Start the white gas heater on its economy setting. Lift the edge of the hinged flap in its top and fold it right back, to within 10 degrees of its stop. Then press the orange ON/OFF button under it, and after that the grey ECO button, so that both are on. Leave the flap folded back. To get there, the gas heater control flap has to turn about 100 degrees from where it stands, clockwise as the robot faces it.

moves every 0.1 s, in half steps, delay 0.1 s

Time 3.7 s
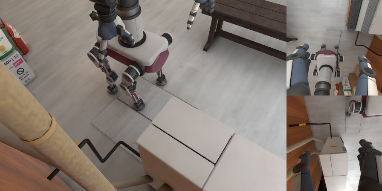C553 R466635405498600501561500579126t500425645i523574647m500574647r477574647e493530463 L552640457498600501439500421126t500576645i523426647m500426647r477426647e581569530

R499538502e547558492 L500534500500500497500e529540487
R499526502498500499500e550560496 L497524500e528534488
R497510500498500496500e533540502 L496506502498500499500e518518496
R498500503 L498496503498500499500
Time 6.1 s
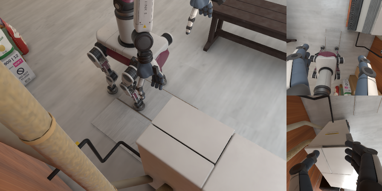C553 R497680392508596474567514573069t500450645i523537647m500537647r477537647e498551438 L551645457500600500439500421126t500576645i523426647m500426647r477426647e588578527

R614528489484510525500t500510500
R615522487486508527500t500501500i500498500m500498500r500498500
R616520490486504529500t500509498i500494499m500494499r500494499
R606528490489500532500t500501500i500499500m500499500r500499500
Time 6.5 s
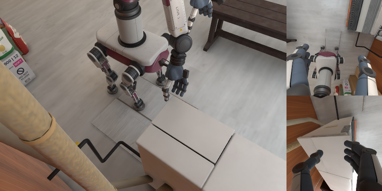C553 R523687389485592463567537565057t500460645i523534647m500534647r477534647e506560437 L551645457500600500439500421126t500576645i523426647m500426647r477426647e588577527

R588550487491496533500t500509499i500497500m500497500r500497500
R561564485492492529500t500501500i500503500m500503500r500503500
R528562485494490523500
R504542488495492514500
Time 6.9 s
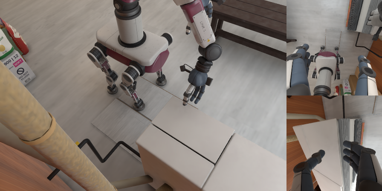C553 R539698387467584457554554564050t500465645i523533646m500533646r477533646e518581436 L551645457500600500439500421126t500576645i523426647m500426647r477426647e588578527

R497520493i500501500m500501500r500501500
hold
R498502499500498500500
R498500499
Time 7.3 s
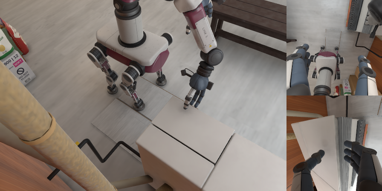C553 R539702386464582455550558565052t500464645i523534646m500534646r477534646e521589436 L551645457500600500439500421126t500576645i523426647m500426647r477426647e588577527

hold
R496498495
R488496482
R483496473
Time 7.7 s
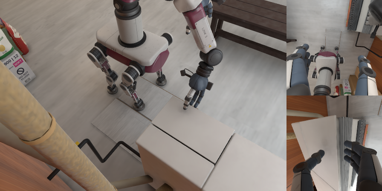C553 R538701385464582455550558565052t500464645i523534646m500534646r477534646e520589436 L551645457500600500439500421126t500576645i523426647m500426647r477426647e588578527

R479496470
R482488477
R489468487501502498500
R493444493502500497500
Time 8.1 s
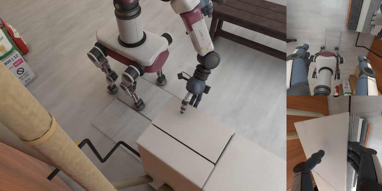C553 R534700380465582455550557565053t500464645i523535646m500535646r477535646e518587433 L551645457500600500439500421126t500576645i523426647m500426647r477426647e588578527

R491418489502500497500
R482404480504500498500
R475402470504500498500
R468406459505500496500
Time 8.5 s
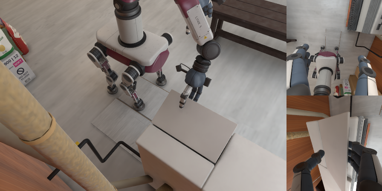C553 R532682376467584457551555566053t500464645i523535646m500535646r477535646e512574432 L551645457500600500439500421126t500576645i523426647m500426647r477426647e588577527

R460412449505502496500
R453422439504502498500
R449434431504500498500
R442448426504500498500i500499501m500499501r500499501e428482460
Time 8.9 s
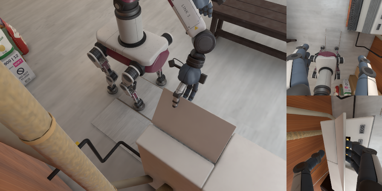C553 R523664365469586459553551568053t500464645i523535646m500535646r477535646e498561428 L551645457500600500439500421126t500576645i523426647m500426647r477426647e588578527

R439462421504500498500
R441476425502500497500i500498500
R451488438502500497500i500498500m500498500r500498500
R465496453r500499499
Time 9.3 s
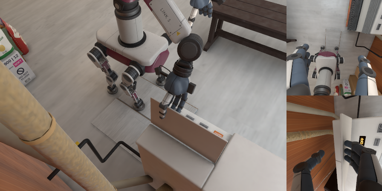C553 R511657350471588462554548569053t500464645i523535647m500535647r477535647e484560419 L551645457500600500439500421126t500576645i523426647m500426647r477426647e588577527

R475500467m500499499
R492498487501500498500i500500499m500500499
R519490514502500497500
R545484540506500492500
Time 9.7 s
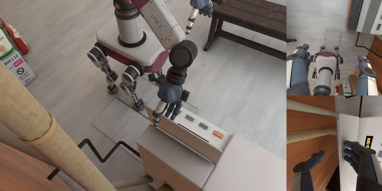C553 R507657344472589464555546570052t500464645i523534647m500534647r477534646e479562415 L551645457500600500439500421126t500576645i523426647m500426647r477426647e588577527

R568486559516498482500i500501500r500501500
R578498566523498475500
R579516565525498472500
R577538558525498472500
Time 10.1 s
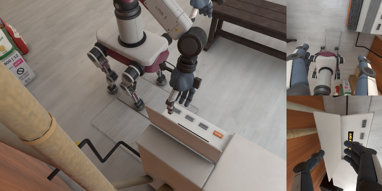C553 R522655357485595474559530575052t500464645i523534646m500534646r477534646e479559417 L551645457500600500439500421126t500576645i523426647m500426647r477426647e587577527

R568558546525498472500
R554568534523498472500
R538560520516498477500
R520542510511500485500
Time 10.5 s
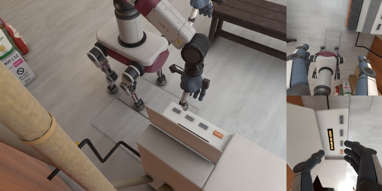C553 R535667366504599490561506579052t500464645i523534646m500534646r477534646e478566412 L551645457500600500439500421126t500576645i523426647m500426647r477426647e588577527

R509520504506500492500
hold
hold
hold
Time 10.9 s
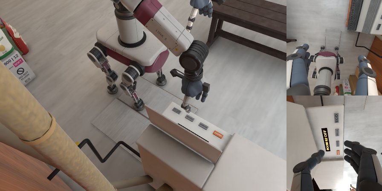C553 R537671367509599493561500579052t500464645i523534646m500534646r477534646e477571409 L551645457500600500439500421126t500576645i523426647m500426647r477426647e588577527

Rt500505502i500497502m500497502r500497502
Rt500528504i500489507m500491506r500489507
Rt500550499i500482508m500481509r500482508
Rt500565487i500477506m500480507r500476506
Rt500557481i500484503m500481503r500484503
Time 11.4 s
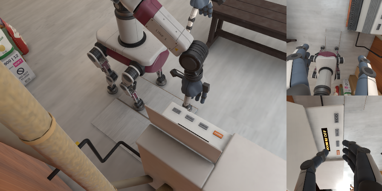C553 R537671367509599493561500579028t500483649i523528653m500529653r477528653e477571409 L551645457500600500439500421126t500576645i523426647m500426647r477426647e587577527

Rm500488500
Rt500521487
Rt500510493i500496497m500482496r500496497
Rt500501496i500493486m500474486r500493486
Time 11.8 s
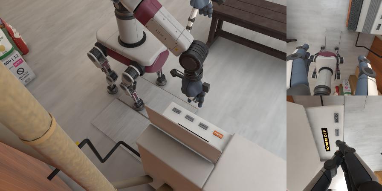C553 R537671367509599493561500579000t500520644i523513656m500530658r477513656e477571409 L551645457500600500439500421126t500576645i523426647m500426647r477426647e587577527

Rt500490499i500496468m500475467r500496468
Rt500483500i500500459m500485458r500500459
Rt500483501i500507470m500485461r500507470
Rt500485503m500486468r500508486
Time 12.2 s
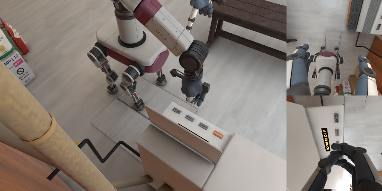C553 R537671367509599493561500579000t500517641i523502634m500526647r477502634e477571409 L551645457500600500439500421126t500576645i523426647m500426647r477426647e587577527

Rt500490501i500505497m500498488
Rt500494501i500504497m500502497r500504497
R501502498t500498500i500502496m500500497r500502496
R516512492498500496500t500500499
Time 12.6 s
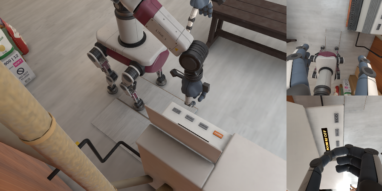C553 R537671367509599493561500579000t500500643i523510612m500513612r477510612e477571409 L551645457500600500439500421126t500576645i523426647m500426647r477426647e587577527

R534524480493500490500t500500501
R554540470487500483500
R565550461482500480500t500500501m500499499
R569560459482500477500
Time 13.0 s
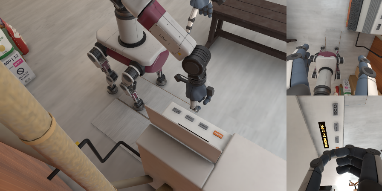C553 R542674364513599490561500579000t500499644i523511608m500513609r477511608e480576408 L551645457500600500439500421126t500576645i523426647m500426647r477426647e588577527

R571566460482500477500t500501500m500499499
R561576463482500477500
R554582470482500477500
R535576479487500483500
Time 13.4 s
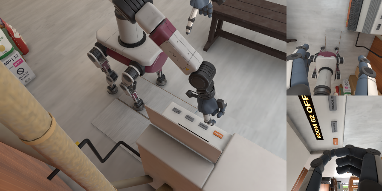C553 R558689355529593477561500579000t500500645i523511608m500512608r477511608e489590407 L551645457500600500439500421126t500576645i523426647m500426647r477426647e587577527

R519564487
R508544496
R503528500
R500516500
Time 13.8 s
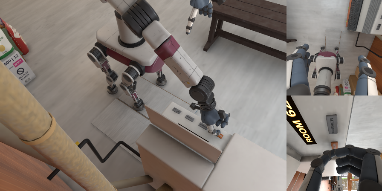C553 R564703351536589472561500579000t500500645i523511608m500512608r477511608e493604408 L551645457500600500439500421126t500576645i523426647m500426647r477426647e588577527

R498514499
hold
R500506500
Rt500499501
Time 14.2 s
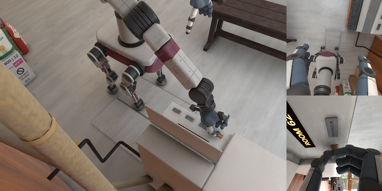C553 R564705351536589472561500579000t500501644i523511608m500512608r477511608e493606408 L551645457500600500439500421126t500576645i523426647m500426647r477426647e587577527

hold
R499502502t500499502
R494484505502500504500
R487462511505500506500t500499502
R465450529507500507500t500499501
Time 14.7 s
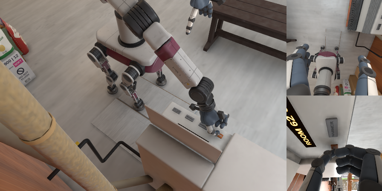C553 R563703352535590473561500579000t500500645i523511608m500512608r477511608e493604408 L551646457500600500439500421126t500576645i523426647m500426647r477426647e588578527

R438454549507500510500
R421470561509500511500t500500499
R416484565511500513500
R413496566511500513500e468438504
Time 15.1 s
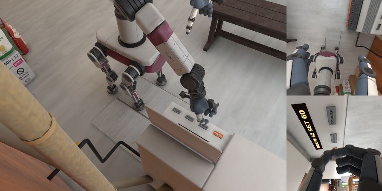C553 R550695362529593478561500579000t500500646i523511608m500512608r477511608e488587408 L551645457500600500439500421126t500576645i523426647m500426647r477426647e587577527

R413502566509500514500
R416512565511500513500
R420520563509500511500
R435534549
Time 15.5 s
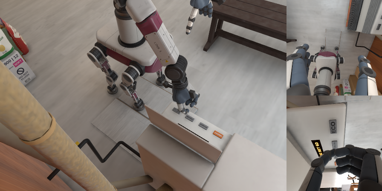C553 R532696376521596484561500579000t500500645i523511608m500512608r477511608e483575410 L551645457500600500439500421126t500576645i523426647m500426647r477426647e588578527

R457540533
R480538518503500502500
R494526505
R500516500
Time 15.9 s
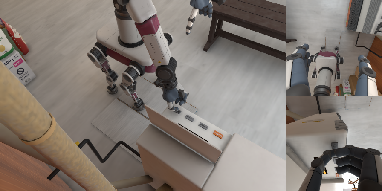C553 R524703382519597486561500579000t500500645i523511608m500512608r477511608e485574411 L551645457500600500439500421126t500576645i523426647m500426647r477426647e588578527

R500512500
hold
hold
R502480501
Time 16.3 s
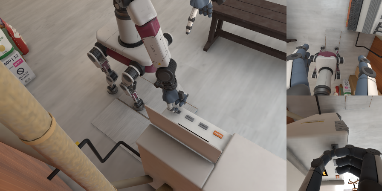C553 R524705382519597486561500579000t500501644i523511608m500512608r477511608e486576410 L551645457500600500439500421126t500576645i523426647m500426647r477426647e588578527

R502452504
R505420506
R507402510
R513398517
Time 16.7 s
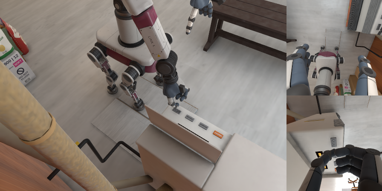C553 R524693383519597486561500579000t500500645i523511608m500512608r477511608e482569412 L551645457500600500439500421126t500576645i523426647m500426647r477426647e588578527

R518406523
R518426523
R514450518
R509476509
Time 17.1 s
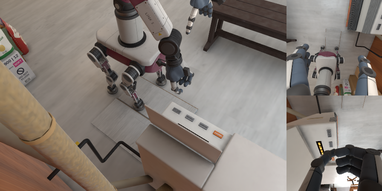C553 R528675387519597486561500579000t500500645i523511608m500512608r477511608e475556418 L551645457500600500439500421126t500576645i523426647m500426647r477426647e588578527

R503492502500500500500
hold
hold
hold
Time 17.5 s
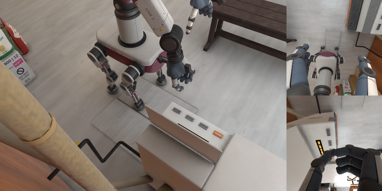C553 R528673388519597486561500579000t500500645i523511608m500512608r477511608e475553420 L551645457500600500439500421126t500576645i523426647m500426647r477426647e588578527

hold
hold
hold
hold
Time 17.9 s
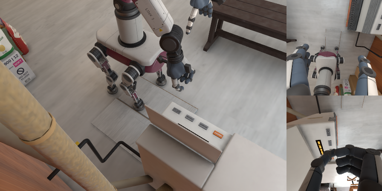C553 R528673388519597486561500579000t500500645i523511608m500512608r477511608e475554420 L551645457500600500439500421126t500576645i523426647m500426647r477426647e588578527

hold
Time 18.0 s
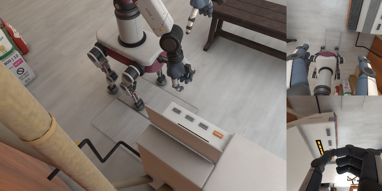C553 R528673388519597486561500579000t500500645i523511608m500512608r477511608e475554420 L551645457500600500439500421126t500576645i523426647m500426647r477426647e588578527

hold
hold
hold
hold
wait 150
done
